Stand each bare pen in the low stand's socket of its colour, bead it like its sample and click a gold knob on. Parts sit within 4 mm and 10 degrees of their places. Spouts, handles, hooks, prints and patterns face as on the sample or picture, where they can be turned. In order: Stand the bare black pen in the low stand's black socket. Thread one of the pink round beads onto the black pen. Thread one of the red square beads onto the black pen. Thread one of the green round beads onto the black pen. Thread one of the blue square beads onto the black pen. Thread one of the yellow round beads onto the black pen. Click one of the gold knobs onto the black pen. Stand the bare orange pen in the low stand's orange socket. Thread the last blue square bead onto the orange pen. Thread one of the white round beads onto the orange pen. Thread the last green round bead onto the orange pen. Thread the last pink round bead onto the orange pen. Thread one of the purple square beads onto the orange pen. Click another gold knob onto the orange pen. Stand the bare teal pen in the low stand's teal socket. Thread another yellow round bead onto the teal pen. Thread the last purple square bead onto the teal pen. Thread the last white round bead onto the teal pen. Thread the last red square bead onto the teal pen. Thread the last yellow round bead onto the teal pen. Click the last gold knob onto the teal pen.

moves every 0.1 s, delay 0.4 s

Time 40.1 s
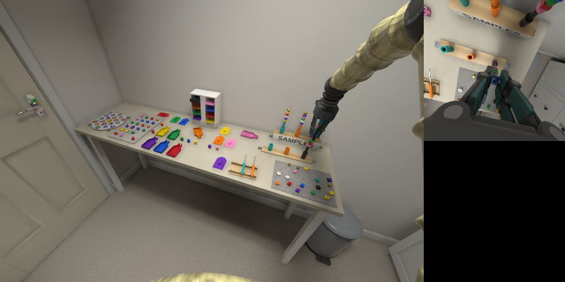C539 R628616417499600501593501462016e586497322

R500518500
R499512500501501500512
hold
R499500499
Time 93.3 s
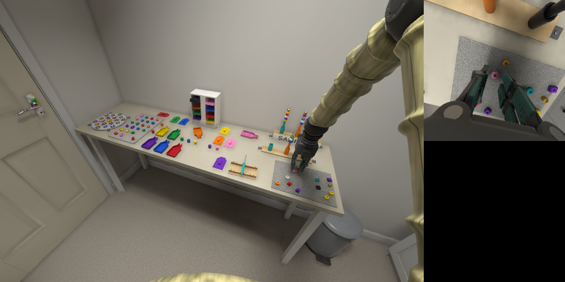C539 R606650392499600501593501462029e579497324

R500509500
R500517500
R500517500
R499511500
R499504499
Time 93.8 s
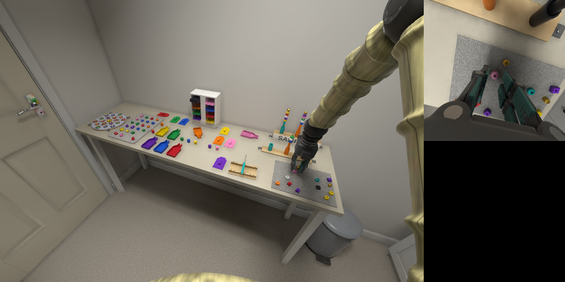C539 R606651392499600501593501462029e580498325

R500500499501501499500
hold
R499500500500500500472
hold
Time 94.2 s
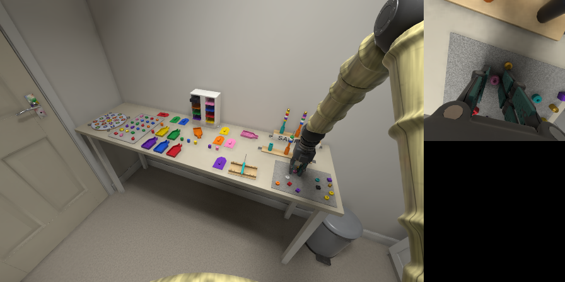C539 R606657392499600501593501462029e580501327

hold
hold
hold
hold
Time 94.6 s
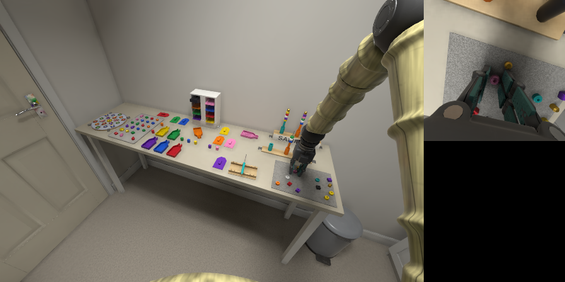C539 R606657392500600501592501462015e580501327

R500490500
R500480501
R500467504
R499460509
R498456518
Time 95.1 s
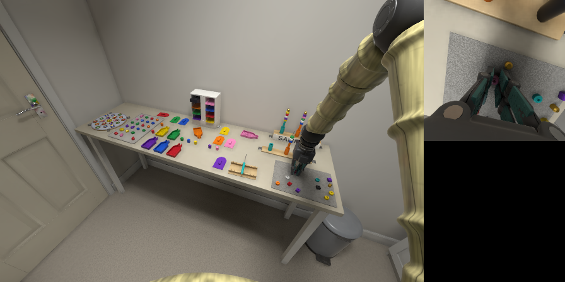C539 R606657392500600501592501462014e580500326

R498458524
R499459527
R499459528
R498460530
